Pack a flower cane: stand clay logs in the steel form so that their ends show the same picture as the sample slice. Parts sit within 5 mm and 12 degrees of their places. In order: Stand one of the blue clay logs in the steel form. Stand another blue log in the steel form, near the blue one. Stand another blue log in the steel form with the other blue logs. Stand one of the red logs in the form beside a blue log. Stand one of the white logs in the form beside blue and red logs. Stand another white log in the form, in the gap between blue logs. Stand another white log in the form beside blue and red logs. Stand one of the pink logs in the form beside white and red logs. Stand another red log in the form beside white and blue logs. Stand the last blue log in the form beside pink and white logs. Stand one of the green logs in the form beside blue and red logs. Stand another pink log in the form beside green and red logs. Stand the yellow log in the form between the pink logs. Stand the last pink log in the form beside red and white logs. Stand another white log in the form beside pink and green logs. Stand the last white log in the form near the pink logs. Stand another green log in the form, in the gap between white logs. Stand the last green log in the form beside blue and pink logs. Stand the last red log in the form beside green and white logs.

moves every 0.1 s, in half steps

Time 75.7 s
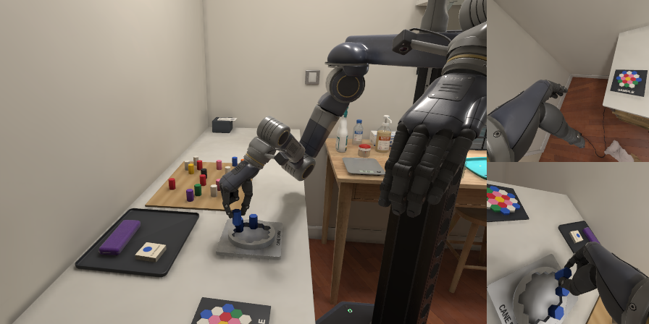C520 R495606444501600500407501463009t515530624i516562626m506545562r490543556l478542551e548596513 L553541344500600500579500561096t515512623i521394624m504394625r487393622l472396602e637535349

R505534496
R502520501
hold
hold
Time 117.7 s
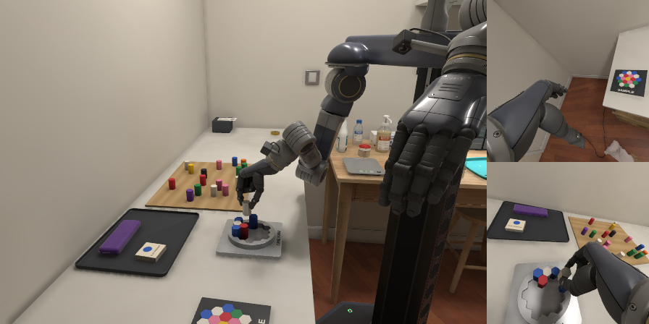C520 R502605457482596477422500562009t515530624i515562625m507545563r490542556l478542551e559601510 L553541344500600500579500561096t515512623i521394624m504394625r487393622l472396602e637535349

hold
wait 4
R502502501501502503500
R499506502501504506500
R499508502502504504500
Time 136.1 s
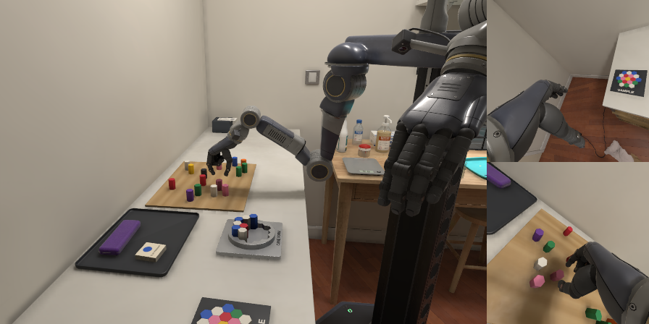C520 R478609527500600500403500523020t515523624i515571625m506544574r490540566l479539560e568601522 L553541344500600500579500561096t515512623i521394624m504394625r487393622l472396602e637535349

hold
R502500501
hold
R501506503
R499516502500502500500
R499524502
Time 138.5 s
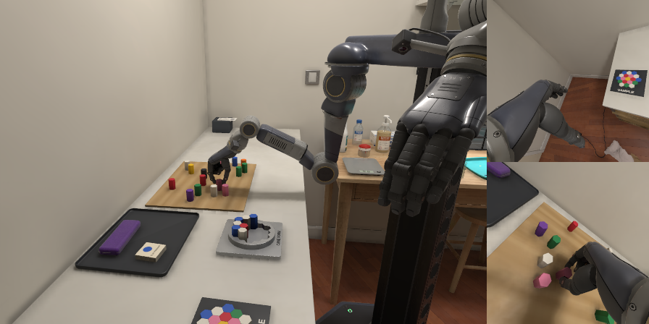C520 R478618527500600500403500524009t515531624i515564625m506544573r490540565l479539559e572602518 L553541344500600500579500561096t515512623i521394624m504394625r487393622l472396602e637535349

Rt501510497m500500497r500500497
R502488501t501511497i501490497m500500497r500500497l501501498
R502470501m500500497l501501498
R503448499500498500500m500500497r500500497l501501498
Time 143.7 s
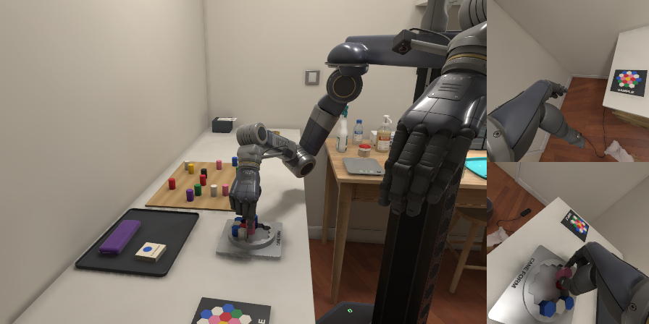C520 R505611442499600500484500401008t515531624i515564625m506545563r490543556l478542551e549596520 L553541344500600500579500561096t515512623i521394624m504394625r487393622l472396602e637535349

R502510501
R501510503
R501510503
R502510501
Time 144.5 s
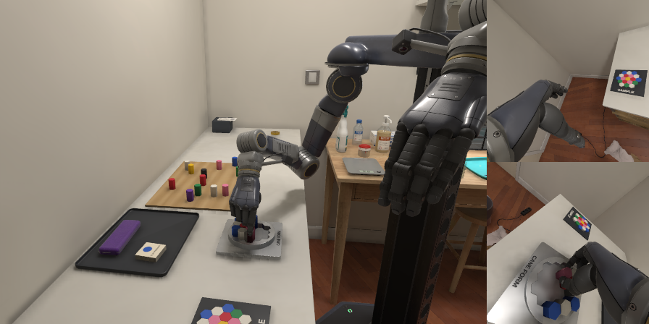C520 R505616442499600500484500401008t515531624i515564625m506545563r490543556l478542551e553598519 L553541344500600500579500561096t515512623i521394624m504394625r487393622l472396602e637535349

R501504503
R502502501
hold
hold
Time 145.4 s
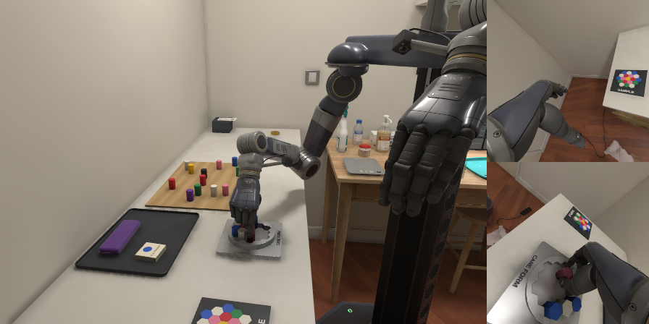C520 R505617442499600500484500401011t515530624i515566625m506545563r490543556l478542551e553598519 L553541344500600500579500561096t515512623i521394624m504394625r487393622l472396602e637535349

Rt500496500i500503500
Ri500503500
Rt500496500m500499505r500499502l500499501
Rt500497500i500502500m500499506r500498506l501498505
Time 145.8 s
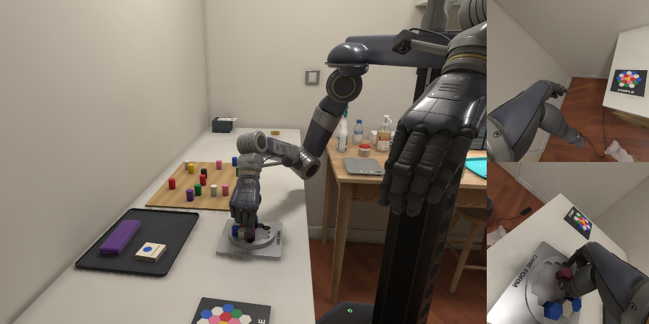C520 R505617442499600500484500401017t515525624i515569625m506544565r490543557l478541551e553598519 L553541344500600500579500561096t515512623i521394624m504394625r487393622l472396602e637535349

R502488501m500500506r500498504l500498504e486492507
R502470501m500500506r500498507l501498506
R497452508500504500500t500499500m500499505
R489442517500512500500r500499505l501500504
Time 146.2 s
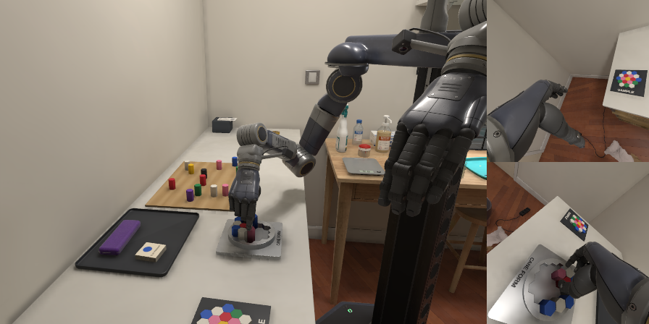C520 R504609443499600501481500402018t515524624i515570625m507543572r490540564l479539558e549596521 L553541344500600500579500561096t515512623i521394624m504394625r487393622l472396602e637535349

R474452536500520500500m500500502l500500502
R459478555500528500500
R450494565500534500500
R450498565500534500500
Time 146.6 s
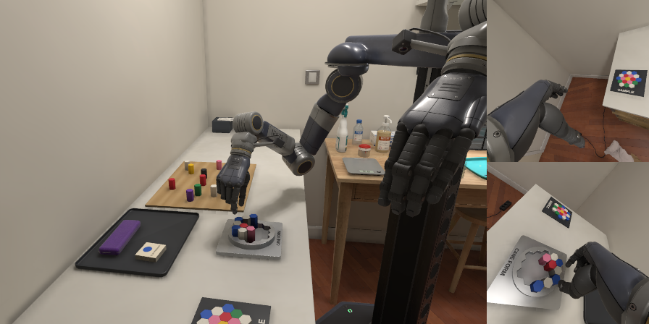C520 R494604454499600501460500408019t515524624i515570625m507544574r490540566l478539559e549595523 L553541344500600500579500561096t515512623i521394624m504394625r487393622l472396602e637535349

R453500560500534500500
R455500557500536500500
R458500556500536500500e504498512
R458498556500534500500
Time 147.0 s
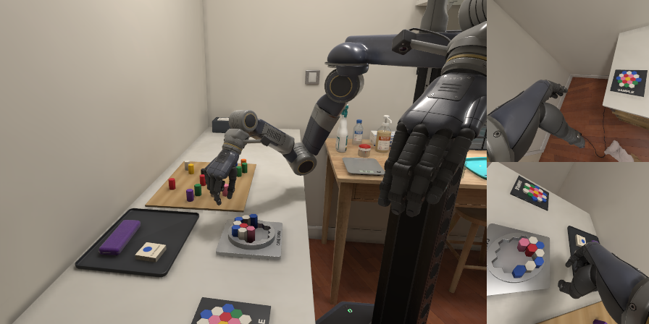C520 R484605467500600501437500422019t515524624i515570625m507544574r490540566l478539559e551596525 L553541344500600500579500561096t515512623i521394624m504394625r487393622l472396602e637535349

R459498555500534500500
R460498553500534500500
R461500551500534500500
R461500551502534501500
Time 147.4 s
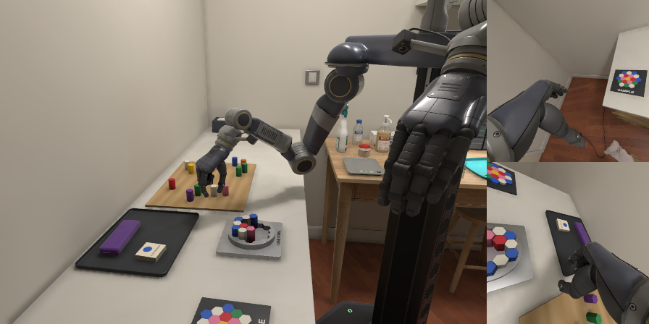C520 R475605478500600500419500441019t515524624i515570625m507544574r490540566l478539559e552596526 L553541344500600500579500561096t515512623i521394624m504394625r487393622l472396602e637535349

R461498551502536501500
R463498550500536500500
R461498548499534502500
R463498550499534502500
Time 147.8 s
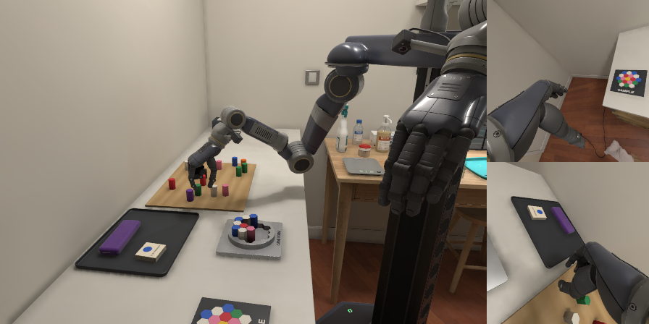C520 R466605489500600500406500465019t515524624i515570625m507544574r490540566l478539559e550595526 L553541344500600500579500561096t515512623i521394624m504394625r487393622l472396602e637535349

R461500551500534500500e483490511
R461500551502534501500
R460498553502534501500
R461498551500534500500
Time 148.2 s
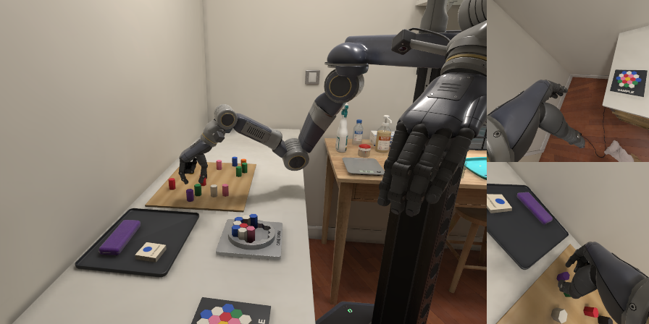C520 R457605501500600500400500491019t515524624i515570625m507544574r490540566l478539559e546593528 L553541344500600500579500561096t515512623i521394624m504394625r487393622l472396602e637535349

R460498553500536500500
R458498553502534501500
R456498555502534501500
R457498558499534502500e470478509
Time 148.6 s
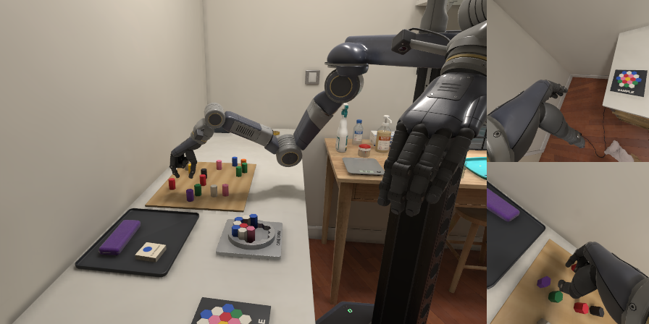C520 R447605513501600500402501517019t515524624i515570625m507544574r490540566l478539559e541589529 L553541344500600500579500561096t515512623i521394624m504394625r487393622l472396602e637535349

R455498561499534502500e469474511
R453498565502534501500e464470507
R454500558502532501500
R460506553501528503500
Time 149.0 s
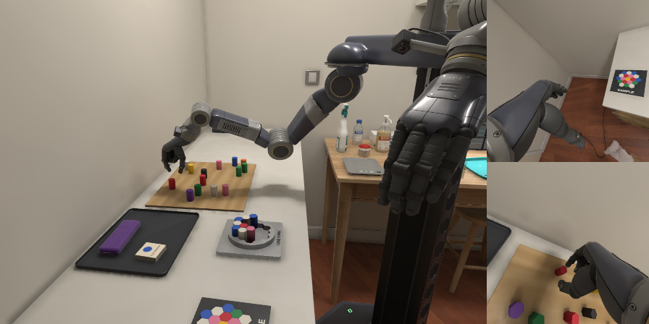C520 R437605526500600500409500541019t515524624i515570625m507544574r490540566l478539559e533583531 L553541344500600500579500561096t515512623i521394624m504394625r487393622l472396602e637535349

R473514537499518502500
R487522520500508500500
R497518508
hold
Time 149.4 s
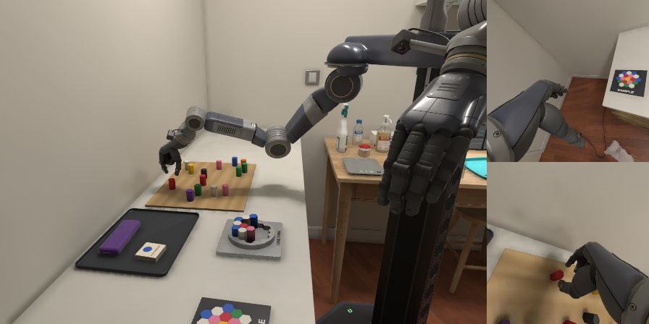C520 R433609530500600500411501547019t515524624i515570625m507544574r490540566l478539559e531581530 L553541344500600500579500561096t515512623i521394624m504394625r487393622l472396602e637535349

R503500499
hold
hold
R502506501500502500500
R501516503500506500500
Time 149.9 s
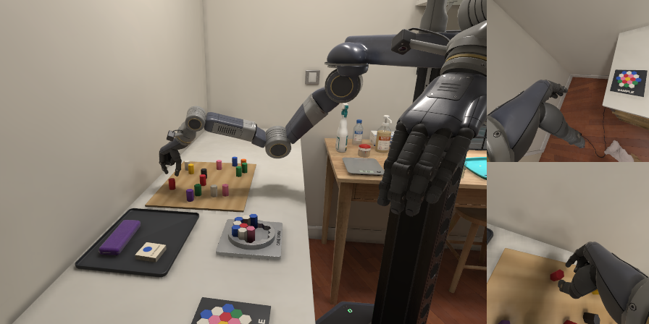C520 R433610530500600500412500547019t515524624i515570625m507544574r490540566l478539559e531582530 L553541344500600500579500561096t515512623i521394624m504394625r487393622l472396602e637535349

R500526500500506500500
R500528500499504502500
R502526501
R502520501
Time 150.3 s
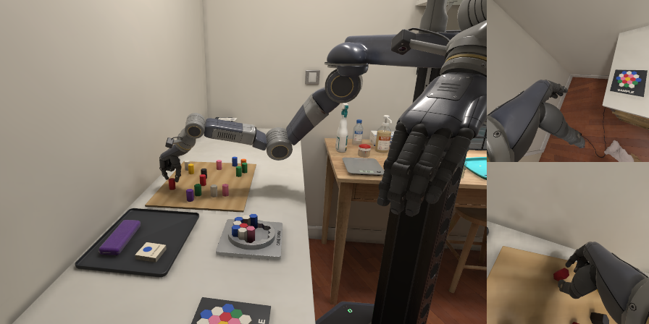C520 R433616530500600500413500550019t515524624i515570625m507544574r490540566l478539559e532583529 L553541344500600500579500561096t515512623i521394624m504394625r487393622l472396602e637535349

R503514499
hold
hold
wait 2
Rt500504500i500497500
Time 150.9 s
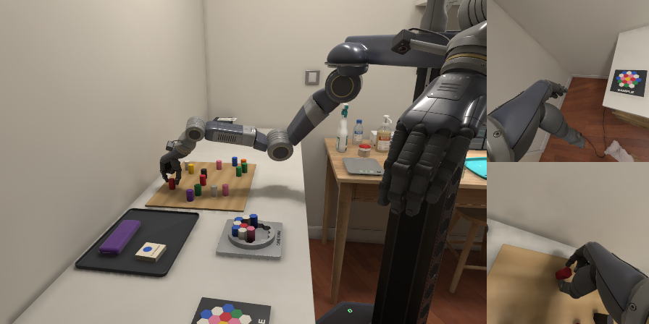C520 R433618530500600500413500550019t515524624i515570625m507544574r490540566l478539559e533584529 L553541344500600500579500561096t515512623i521394624m504394625r487393622l472396602e637535349

hold
Rt500504500i500497500
Rt500503500i500497500
Rt500503500i500497500
Rt500503500i500496500
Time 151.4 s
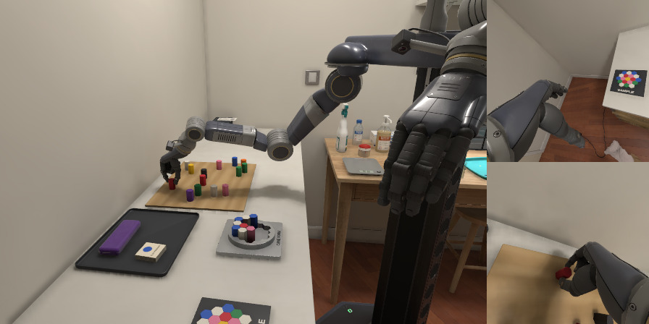C520 R433618530500600500413500550011t515529624i515566625m507544574r490540566l478539559e533584529 L553541344500600500579500561096t515512623i521394624m504394625r487393622l472396602e637535349

Rt500503500i500496500
Rt500503500i500501500
Ri500498499
Rt500506498i501493498m500500498r500501498l501500498
Rt500509497i501488497m500500497r500500497
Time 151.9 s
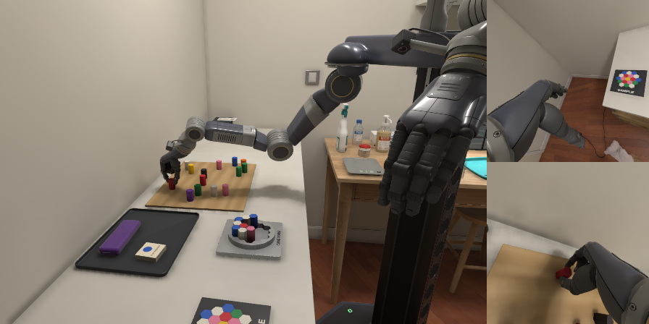C520 R433618530500600500413500550009t515531624i515565625m507544573r490540566l479539559e533584529 L553541344500600500579500561096t515512623i521394624m504394625r487393622l472396602e637535349

Rm500500497l501501497
R502494501t501510497m500500497r500500497
R502478501m500500497r500500497l500500498
R503458499m500500497l500500498
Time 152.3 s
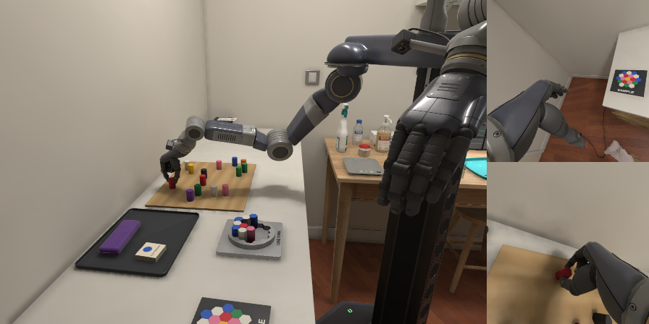C520 R433616530500600500413500550008t515531624i515563625m507544569r491540562l479540556e532583529 L553541344500600500579500561096t515512623i521394624m504394625r487393622l472396602e637535349

R503440499500498500500m500500497r500500497l500500498
R509432494500494500500e487482513
R530442472500488500500m500500497r500500497l500501498
R552462446500484500500
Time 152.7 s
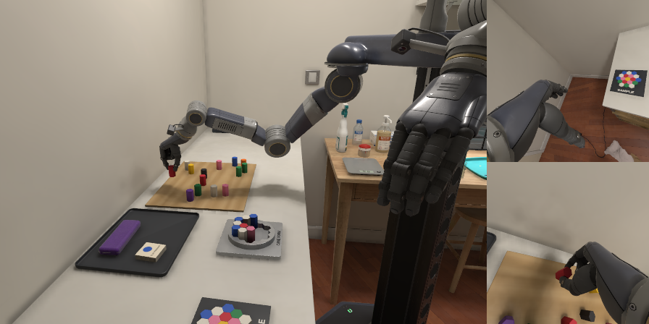C520 R436603527500600500411500546008t515531624i515563625m507544566r491540559l479540553e531581531 L553540344500600500579500561096t515512623i521394624m504394625r487393622l472396602e637535349

R567482431500480500500m500500497r499501498l500501498
R572494428500476500500
R573500426499474497500e538532489
R571500425499474497500m500501499r500501499l500501499e535528490
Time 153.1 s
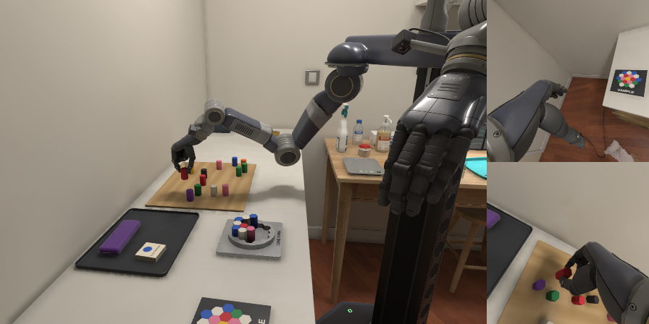C520 R450601512500600500405500530008t515531624i515563625m507544563r490541557l478541552e540589528 L553541344500600500579500561096t515512623i521394624m504394625r487393622l472396602e637535349

R572500423498474499500e536526485
R574500424500474500500
R573500426500472500500r500502499
R573502426499472497500
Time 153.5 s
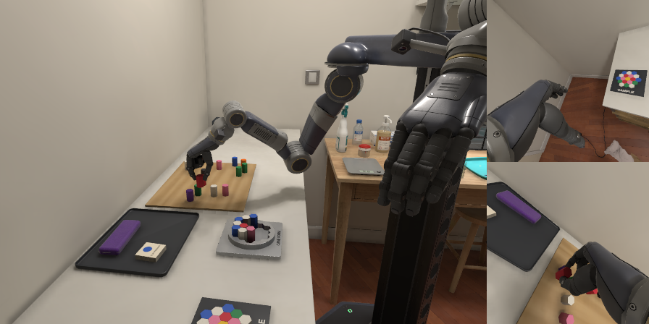C520 R466601495499600500401499510008t515531624i515563625m507545563r490542556l478542551e548595524 L553541344500600500579500561096t515512623i521394624m504394625r487393622l472396602e637535349

R571502425499472497500
R571500425498472499500e526514486
R571498425500472500500
R572500428500474500500
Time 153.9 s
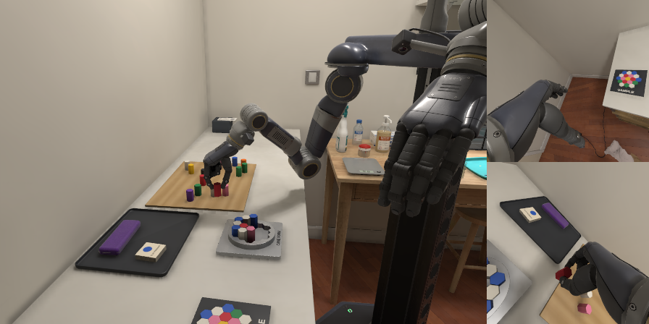C520 R482601478500600500401500489008t515531624i515563625m507545563r490543556l478542551e555599520 L553541344500600500579500561096t515512623i521394624m504394625r487393622l472396602e637535349

R572500428498474499500
R571500429499476497500
R567500431501480498500
R561500437500482500500e501502491
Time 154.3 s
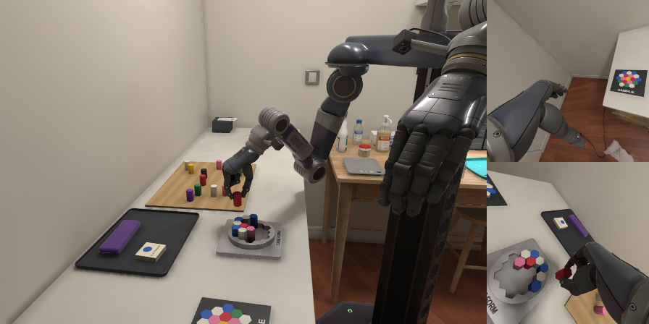C520 R497601462500600500404500472008t515531624i515563625m507545563r490543556l478542551e559600516 L553541344500600500579500561096t515512623i521394624m504394625r487393622l472396602e637535349

R551502448498484499500e502500494
R540508462498490499500e506502494
R524516478500494500500
R510518492
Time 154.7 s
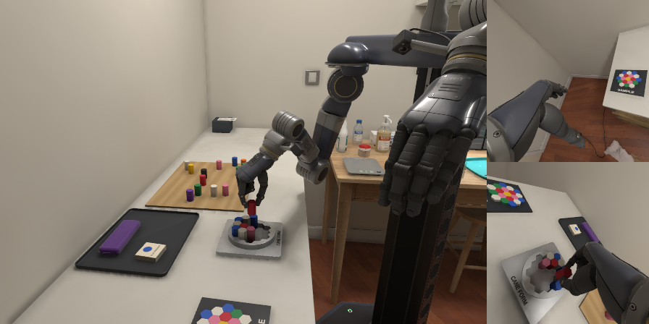C520 R506603453500600500407500463008t515531624i515563625m507545563r490543556l478542551e561601515 L553541344500600500579500561096t515512623i521394624m504394625r487393622l472396602e637535349

R503510499
R502502501498500499500
R501500503
hold
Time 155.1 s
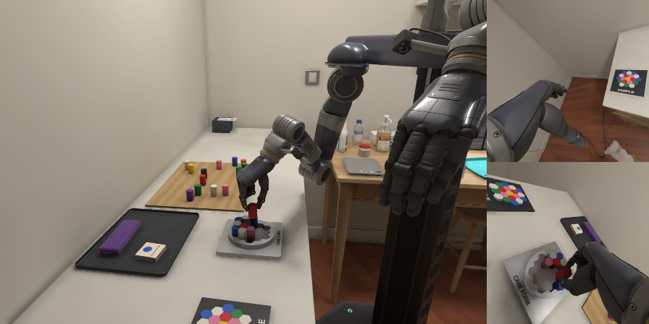C520 R506605453501600500407500463008t515531624i515563625m507545563r490543556l478542551e563602515 L553541344500600500579500561096t515512623i521394624m504394625r487393622l472396602e637535349

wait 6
R501500503
hold
R501500503
hold
hold
hold
R501504503499502502500
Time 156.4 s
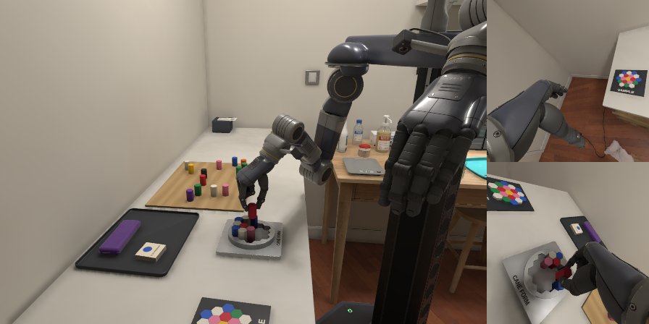C520 R506605453501600500407500463008t515531624i515563625m507545563r490543556l478542551e563602514 L553541344500600500579500561096t515512623i521394624m504394625r487393622l472396602e637535349

R501508503498504503500
R503510502
R503510502502502501500
R502512501
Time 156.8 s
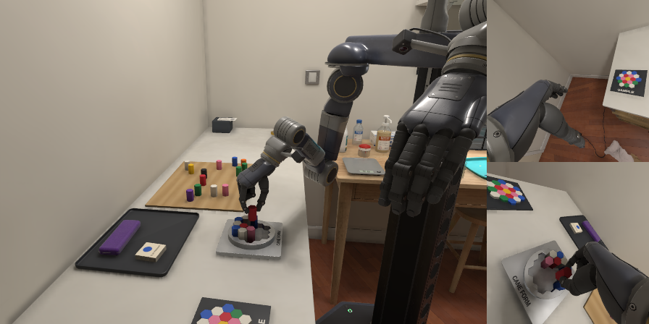C520 R506607453499600499406499465008t515531624i515563625m507545563r490543556l478542551e568602514 L553541344500600500579500561096t515512623i521394624m504394625r487393622l472396602e637535349

R501512503
R501510503
R502510501
R502510501
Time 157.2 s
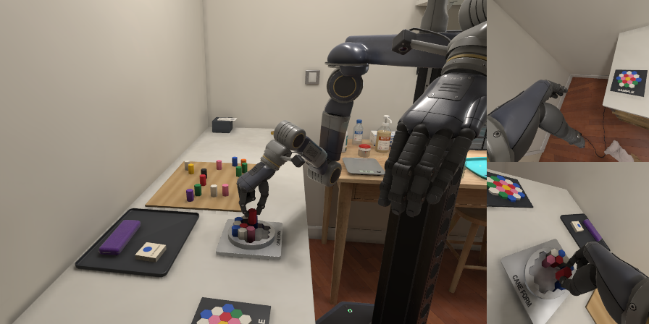C520 R506610453499600500406499465008t515531624i515563625m507545563r490543556l478542551e571603513 L553541344500600500579500561096t515512623i521394624m504394625r487393622l472396602e637535349

R501510503
R501510503
R501510503
R501510503
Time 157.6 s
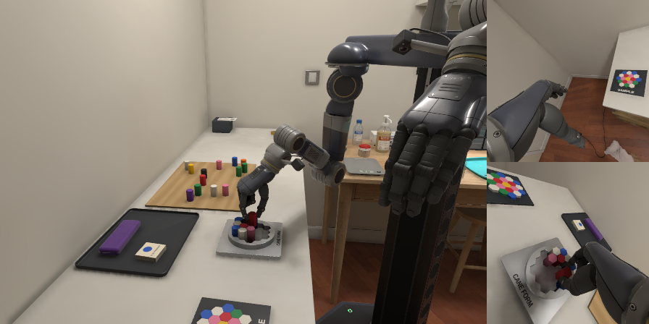C520 R506612453499600500406499465008t515531624i515563625m507545563r490543556l478542551e574603512 L553541344500600500579500561096t515512623i521394624m504394625r487393622l472396602e637535349

R501510503
R502510501
R502510501
R501510503
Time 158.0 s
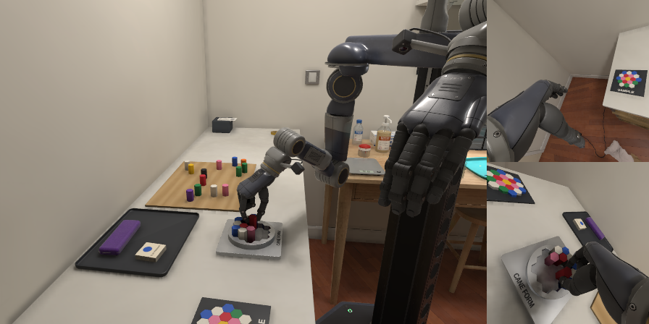C520 R506614453499600500406499465008t515531624i515563625m507545563r490543556l478542551e577603511 L553541344500600500579500561096t515512623i521394624m504394625r487393622l472396602e637535349

R501510506
R501510506
R502508504
hold
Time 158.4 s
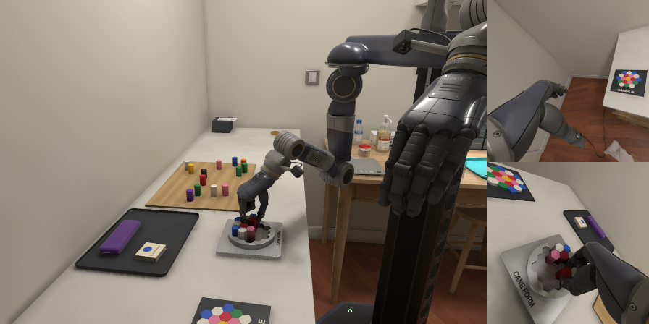C520 R506617453499600500406499465008t515531624i515563625m507545563r490543556l478542551e581603510 L553541344500600500579500561096t515512623i521394624m504394625r487393622l472396602e637535349

hold
R501500503t500509498
Rt500504499i501496499
Rt500499500i500501500
Rt500498500i500502500
Rt500497500i500503500
hold
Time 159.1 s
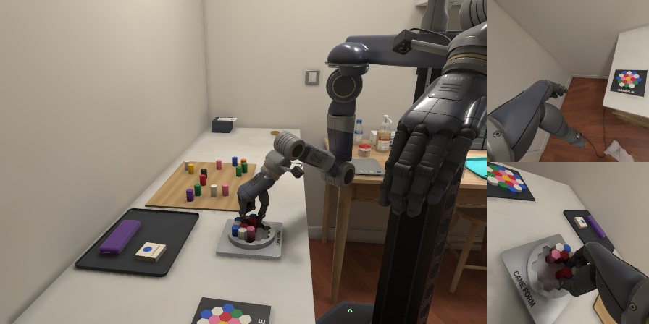C520 R506617453499600500406499465013t515528624i515566625m507545563r490543556l478542551e581603510 L553541344500600500579500561096t515512623i521394624m504394625r487393622l472396602e637535349

Rt500498500m500500501
Rt500498500i500501500m500499505r500499502l500499501
Rt500498500i500501500m500498507r500498506l501498505
R502486501i500501500m499498508r500498505l500498504
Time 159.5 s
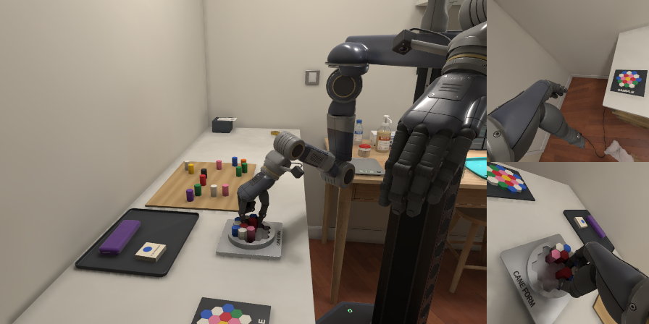C520 R506617453499600500406499465015t515526624i515568625m507543568r490541559l479540554e581603510 L553541344500600500579500561096t515512623i521394624m504394625r487393622l472396602e637535349

R501468503m499500503r500498504l501498506
R500452512500504500500t500499500m500500502r500498503
R499442523500508500500m500500502r500499503l501500504
R496454550500516500500m500500502l500500502
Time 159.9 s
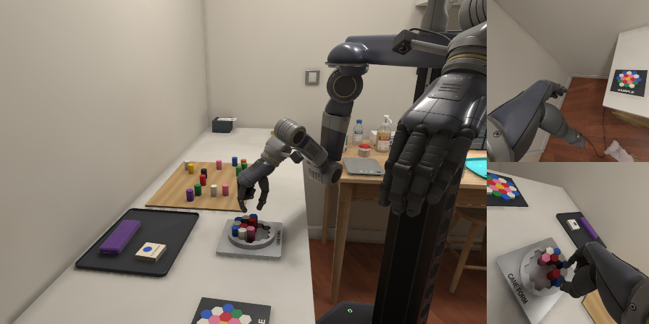C520 R505606457498600500405498470016t515525624i515569625m506543572r490539564l479539559e571603513 L553541344500600500579500561096t515512623i521394624m504394625r487393622l472396602e637535349

R492480581500524500500m500500502r500500502
R492496600500528500500m500501502r500500502
R491498604501530498500
R489500603501532498500r500501501
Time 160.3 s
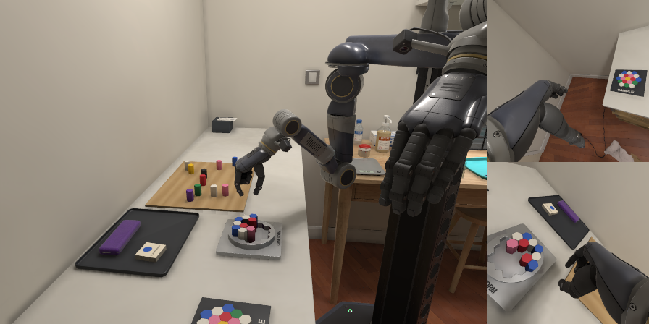C520 R503604478499600500400499491016t515525624i515569625m506543574r490539566l479539559e581603509 L554541344500600500579500561096t515512623i521394624m504394625r487393622l472396602e637535349

R489502600500534500500
R490500599500536500500
R489498596502534501500
R492500593502534501500
